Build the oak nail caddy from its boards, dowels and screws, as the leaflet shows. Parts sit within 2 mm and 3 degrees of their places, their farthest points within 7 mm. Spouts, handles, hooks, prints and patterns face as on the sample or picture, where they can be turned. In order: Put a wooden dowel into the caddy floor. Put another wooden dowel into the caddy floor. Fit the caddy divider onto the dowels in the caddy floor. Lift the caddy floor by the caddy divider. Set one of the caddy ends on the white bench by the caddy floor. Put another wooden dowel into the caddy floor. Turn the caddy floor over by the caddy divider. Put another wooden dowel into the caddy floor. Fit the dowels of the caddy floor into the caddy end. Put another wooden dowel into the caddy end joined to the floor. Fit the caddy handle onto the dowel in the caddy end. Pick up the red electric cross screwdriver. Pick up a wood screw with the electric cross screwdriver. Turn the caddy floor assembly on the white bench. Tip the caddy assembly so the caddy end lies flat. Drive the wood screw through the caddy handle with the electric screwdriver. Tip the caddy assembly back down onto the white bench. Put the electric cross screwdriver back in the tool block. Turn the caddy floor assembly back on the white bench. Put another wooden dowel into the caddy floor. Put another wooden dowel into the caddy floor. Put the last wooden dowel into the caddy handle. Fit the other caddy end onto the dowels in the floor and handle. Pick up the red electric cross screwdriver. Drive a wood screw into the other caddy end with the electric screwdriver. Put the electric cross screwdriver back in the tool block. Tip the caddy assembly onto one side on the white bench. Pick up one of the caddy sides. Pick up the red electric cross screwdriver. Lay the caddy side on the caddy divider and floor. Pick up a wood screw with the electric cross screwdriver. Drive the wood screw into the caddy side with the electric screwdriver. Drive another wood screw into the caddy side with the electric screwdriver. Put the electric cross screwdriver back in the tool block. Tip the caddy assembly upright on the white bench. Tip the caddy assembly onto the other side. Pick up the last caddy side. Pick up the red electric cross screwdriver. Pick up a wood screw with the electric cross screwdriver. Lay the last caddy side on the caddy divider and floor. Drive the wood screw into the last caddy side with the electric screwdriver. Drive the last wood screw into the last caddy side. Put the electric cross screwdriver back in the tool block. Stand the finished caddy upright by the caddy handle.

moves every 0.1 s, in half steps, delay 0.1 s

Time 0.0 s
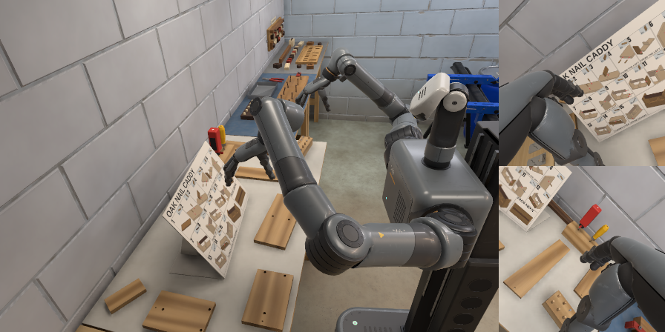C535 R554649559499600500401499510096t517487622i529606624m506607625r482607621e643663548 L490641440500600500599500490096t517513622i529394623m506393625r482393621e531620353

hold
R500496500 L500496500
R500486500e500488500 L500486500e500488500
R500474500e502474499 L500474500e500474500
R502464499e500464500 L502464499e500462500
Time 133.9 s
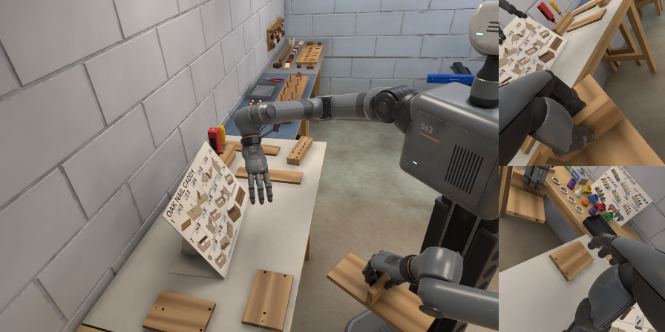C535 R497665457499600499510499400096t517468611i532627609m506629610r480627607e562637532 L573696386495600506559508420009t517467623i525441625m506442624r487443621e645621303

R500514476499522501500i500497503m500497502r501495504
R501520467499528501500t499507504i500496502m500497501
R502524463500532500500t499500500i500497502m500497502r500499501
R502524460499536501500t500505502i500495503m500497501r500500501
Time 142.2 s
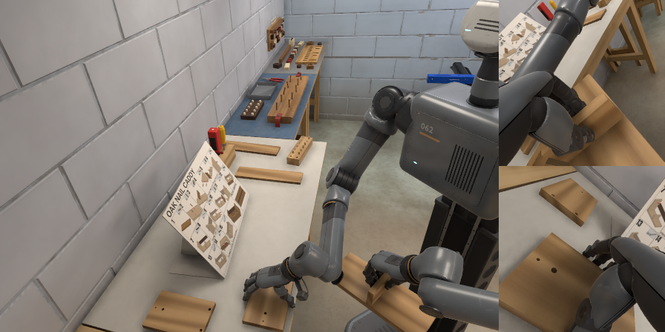C535 R496721393493600498404494528096t517476617i530615619m506612623r482611619e564674469 L573696386495600506559508420009t517468623i525441625m506443624r487444622e645621303

hold
Rt500502501i500496502m500497501r500499500
Rt500508503i500493503m500496501r500498501
Rt500513505i499491503m500494501r500498501
Rt500514505i500492502m500493501r500498501
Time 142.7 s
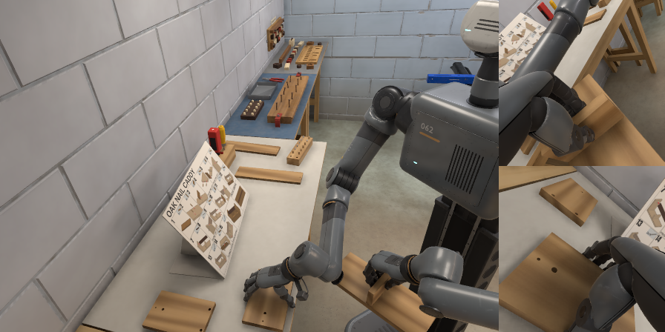C535 R496721393493600498404494528096t517477617i530611621m506612623r482610620e564674469 L573696386495600506559508420009t517468623i525441625m506443624r487444622e645621303

Ri500494502m500492502r500497501
R501508503i500495502
R501506503t501514505i500493503m500491503
Rt501515504i499491504
R499506502
Ri499489504m500491502r500496501
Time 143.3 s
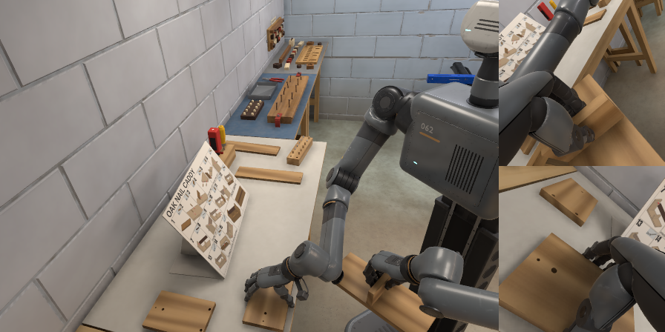C535 R496721393494600498404495528096t517481619i530611621m506610624r482609620e564674469 L573696386495600506559508420009t517468623i525441625m506443624r487444622e645621303

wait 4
Rt499512503i499487504
hold
hold
R499506502
R501502503
R501496503e494498504
R499486502
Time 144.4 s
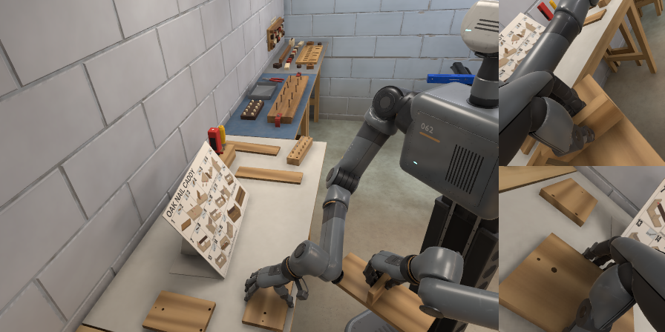C535 R496721393494600497404495528096t517482619i530611621m506610624r482609620e564674469 L573696386495600506559508420009t517468623i525441625m506443624r487444622e645621303

R499472502
R502460505t498510502i499487504r500495502
R508458520501492503500
R513464540500486504500
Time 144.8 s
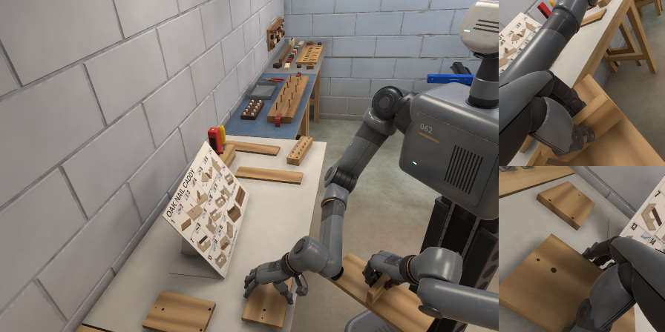C535 R496716394494600498404495528096t517482619i530611621m506610624r482610620e563674470 L573696386495600506559508420009t517468623i525441625m506443624r487444622e645621303

R519478565499478506500i499487504r501493502
R523490583501472507500e523498614
R526498596502468510500e529486631
R529502599500466509500e538472635
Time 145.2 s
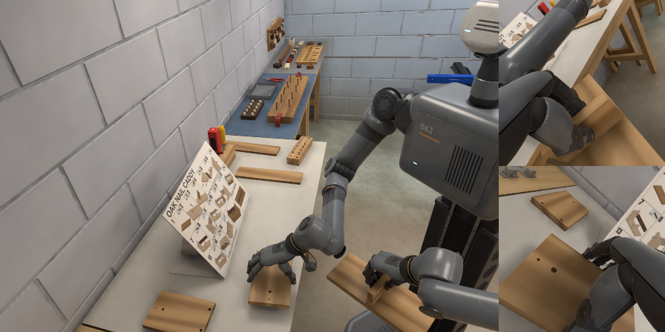C535 R500711409489599496401489509096t517482619i530611621m506610624r482609620e568674496 L573696386495600506559508420009t517468623i525441625m506443624r487444622e645621303

R531502600500466509500e543456633 Lt507452471m500516491r500508496
R531502598502466510500e545440630
R531502600502466510500e547424622
R529502599500468509500e548410611
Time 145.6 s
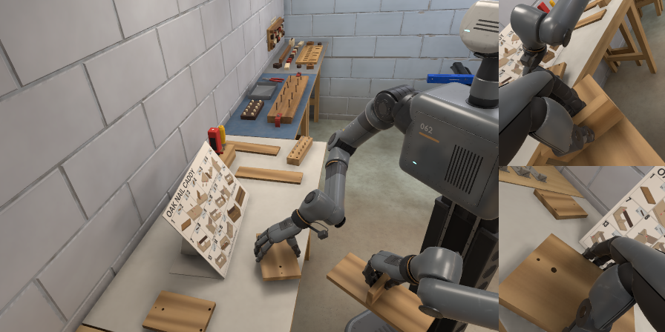C535 R507711431482598494403481482096t517482619i530611621m506610624r482609620e578661524 L573696386495600506559508420009t517468623i525442625m506443624r487444621e645621303

R529502599500466509500e550400597
R529502599499466511500t497509502i500487504e554400580
R530502597499466511500
R531502596500466509500
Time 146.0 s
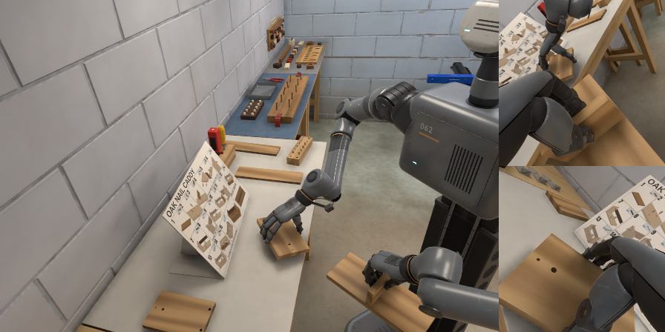C535 R512712453477597488413474458096t517482619i530610621m506609624r482609620e591640543 L573696386495600506559508420009t517468623i525442625m506443624r487444621e645621303

R531504598502466510500
R531504600502466510500
R526502596502466505500
R520500586504468502500
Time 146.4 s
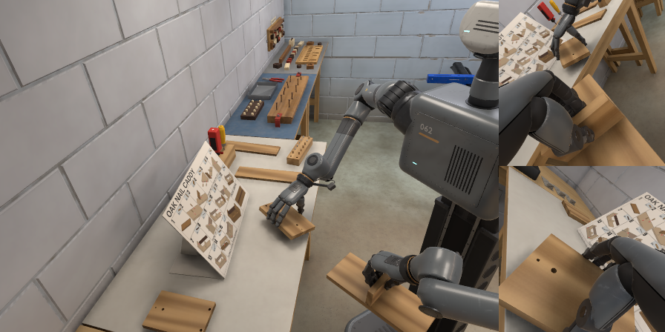C535 R519712474474595483429469436096t517482619i530610621m506609624r482609620e612634546 L573696386495600506559508420009t517468623i525442625m506443624r487444621e645621303

R509496572506468496500
R500492558509468491500
R493488550511470487500
R491486545512470484500
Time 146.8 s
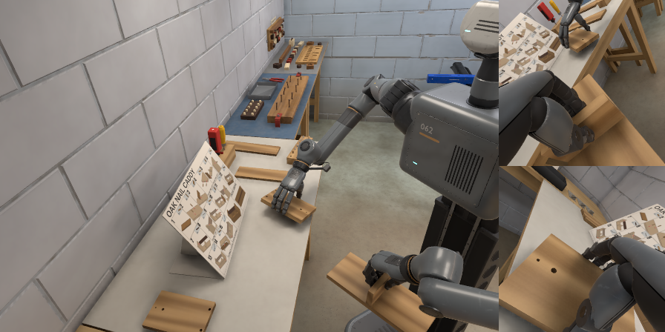C535 R521712488480596482444474421096t517482619i530610621m506609624r482609620e611628547 L573696386495600506559508420009t517468623i525442625m506443624r487444621e645621303

R492486543513470482500
R492488543512472484500
R493498537512476486500
R495508529510480489500
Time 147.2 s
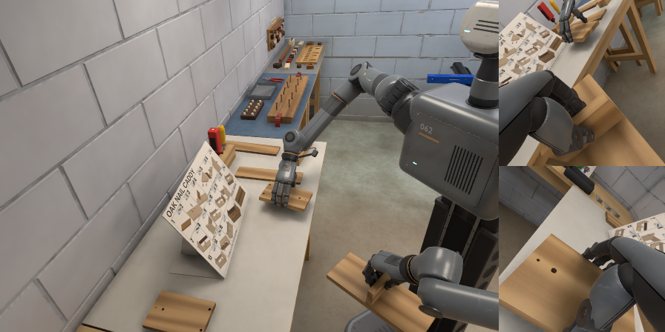C535 R520710498495599489462488409096t517482619i530610621m506609624r482609620e597616549 L573696386495600506559508420009t517468623i525442625m506443624r487444621e645621303

R496518518505486494500
R497524510504492497500t498508502i500487504m500492501r501492502
R500522504
R502514501
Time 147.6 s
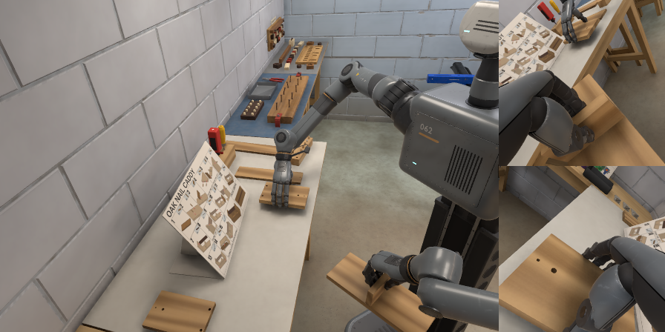C535 R519714502502600494472495404096t516482619i530610621m506609624r482609620e589617548 L573696386495600506559508420009t517468623i525442625m506443624r487444621e645621303

R502506501500500500500
hold
R501498498
hold
hold
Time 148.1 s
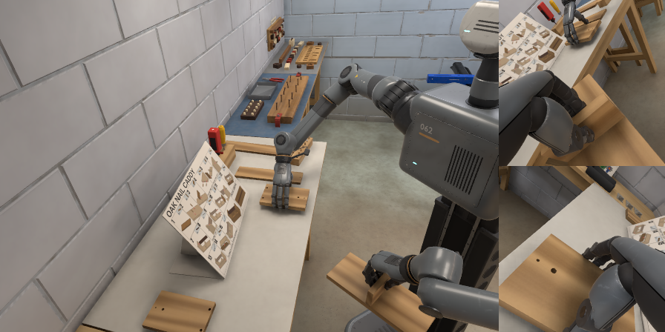C535 R519716502502600494472495404096t516482619i530610621m506609624r482609620e589618548 L573696386495600506559508420009t517468623i525442625m506443624r487444621e645621303

hold
E491500
E468500
E436500
R500498500 E410500
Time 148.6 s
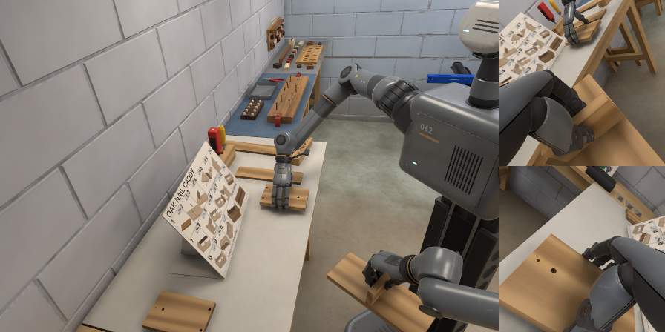C535 R519716502502600494472495404096t516482619i530610621m506609624r482609620e589618548 L573696386495600506559508420009t517468623i525442625m506443624r487444621e645621303

E401500
E413500
E442500
hold
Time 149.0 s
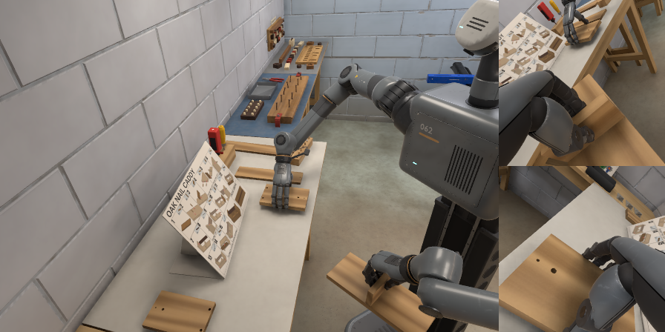C535 R519716502502600494472495404096t516482619i530610621m506609624r482609620e589618548 L573696386495600506559508420009t517468623i525442625m506443624r487444621e645621303

Rt499509502i500487504m500493501
hold
hold
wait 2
R500500500t498509502i500486504
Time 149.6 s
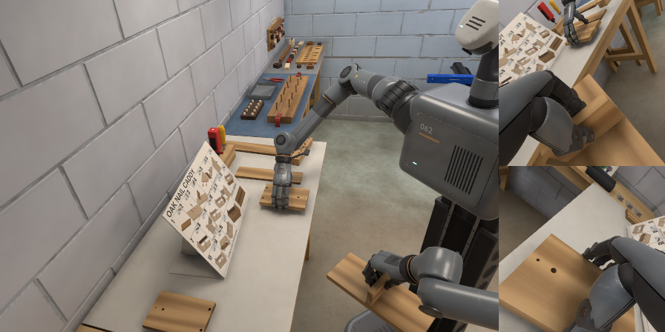C535 R519716502502600494472495404096t517482619i530610621m506609624r482609620e589618548 L573696386495600506559508420009t517468623i525442625m506443624r487444621e645621303

R500502498
R502508496498498498500
R502512494i500487504
R502512496498498500500
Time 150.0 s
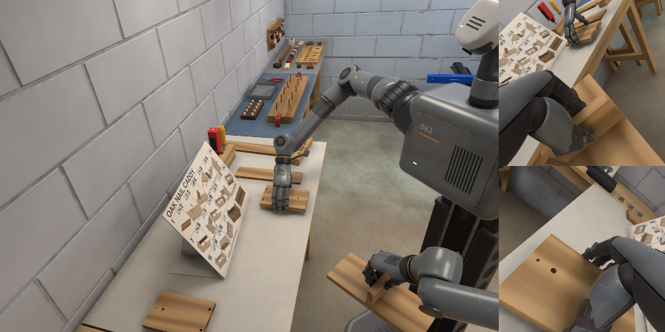C535 R519717502503600493473494404096t517481619i529610621m506609624r482608620e588619548 L573696386495600506559508420009t517468623i525442625m506443624r487444621e645621303

R502512498
R500510498i500487504
R502508500i500487504
Ri500487504
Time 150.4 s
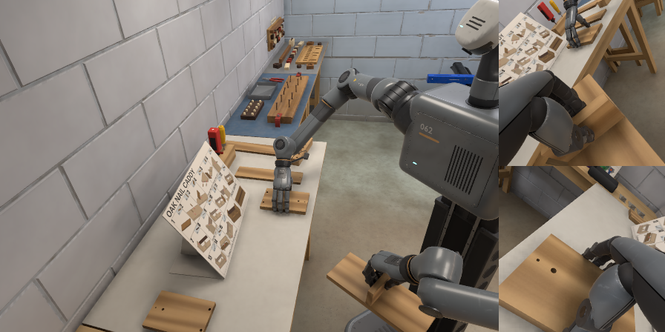C535 R519720501503600492473493404096t517482619i529610621m506609624r482609620e588622547 L573696386495600506559508420009t517468623i525442625m506443624r487444621e645621303

R500502500i500487504
Ri500487504
Ri500487504m500494501
Ri500487504
Ri500487504r500493502
Rt498507502i500490503m500495501r500495502
Rt499502500i500497501m500498500r500498501
R500502502t500499500i500501500m500501500r500501500
Rt500499499i500501499m500501499r500501499
Rt500498499i500501499m500502499r500502498
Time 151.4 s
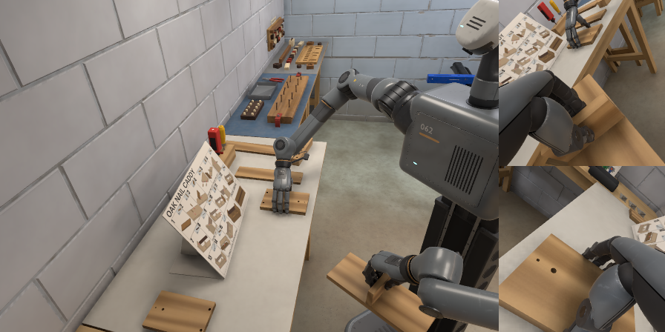C535 R519721501503600493473494404096t517480618i530612621m506610624r482610620e587622547 L573696386495600506559508420009t517468623i525442625m506443624r487444621e645621303

Rt500498498i500502498m500502498r500502498
Rt500494498i501506496m500507496r499507495
Rt500489493i501511492m500513491r499510493
Rt500490491r499510493
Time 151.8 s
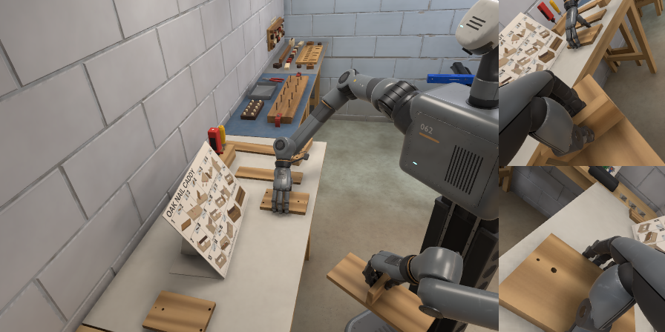C535 R519721501503600493473494404096t517477617i530614619m506613622r481613618e587622547 L573696386495600506559508420009t517468623i525442625m506443624r487444621e645621303

Rt500495494r499508495
Rt500496496i500502499
Rt500499500r500502499
hold
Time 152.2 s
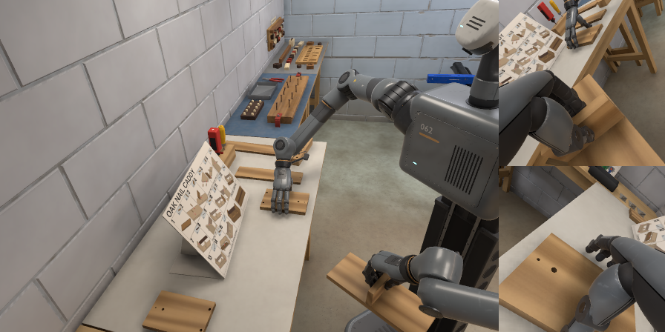C535 R519721501503600492473493404096t517469611i531623612m506624614r480624610e588622547 L573696386495600506559508420009t517468623i525442625m506443624r487444621e645621303

Rt500500501
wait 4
R502496500
R502490500
R500482502
R498470502
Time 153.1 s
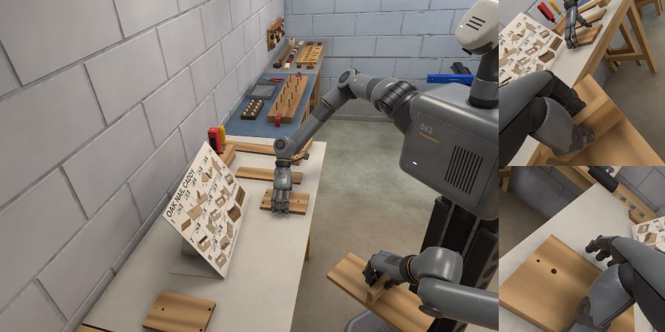C535 R519720501503600492473493404096t517469612i531623612m506624614r480624610e588621547 L573696386495600506559508420009t517468623i525442625m506443624r487444621e645621303

R498460502
R498452504
R500452504
R500462502
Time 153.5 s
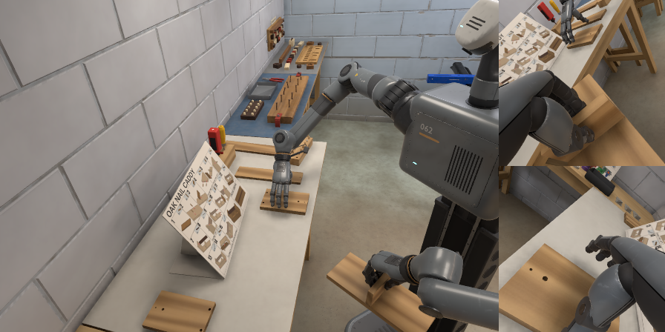C535 R519710502502600493473493404096t517469612i531623612m506624614r480624610e589613548 L573696386495600506559508420009t517468623i525442625m506443624r487444621e645621303

R500476500 Lt509452471r500507497
R500490500
hold
hold
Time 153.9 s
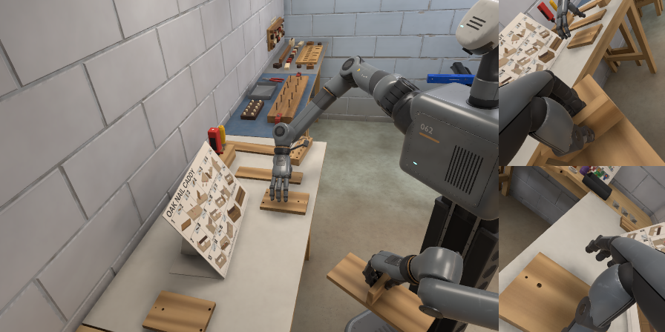C535 R519706502503600493473493404096t517469612i531623612m506624614r480624610e590611548 L573696386495600506559508420009t517468623i525441625m506443624r487444621e645621303

R500498500 B500500499
B499500494
B498500484
B497500471
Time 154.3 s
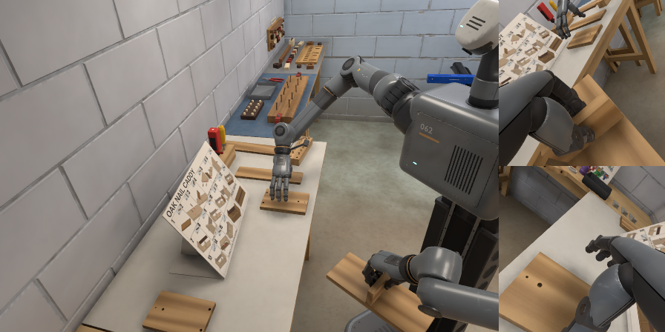C535 R520706504503600493472494404096t517469612i531623612m506624614r480624610e592611549 L573696387495600506558508419009t518468623i525441625m506443624r487444621e644621303

R502500504 B496500458
L500496504 B495500448
R503500504 B494500439
B493500432
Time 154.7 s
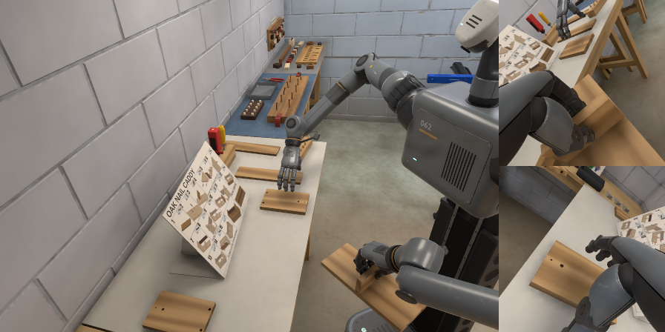C535 R530706519502600492461494408096t517469612i531623612m506624614r480624610e604611554 L569696396496600507548508413009t517468623i525441625m506443624r487444621e632621304

R502500501 B492500426
B492501421
L501498502 B491501417
B491501417
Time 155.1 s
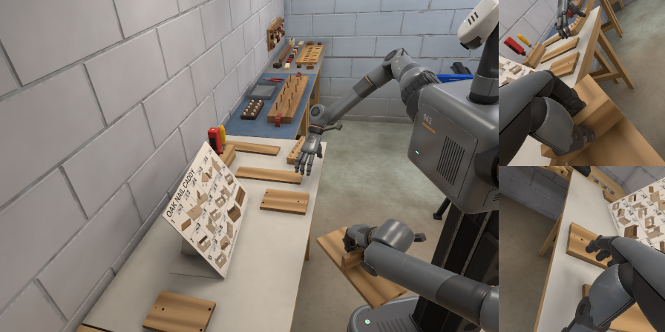C535 R554706542500600492442493419096t517469612i531623612m506624614r480624610e633611560 L565696413497600507528508404009t517468623i525441625m506443624r487444621e608621310

B491500419
L502496499 B492500422
B492500426
B492500433
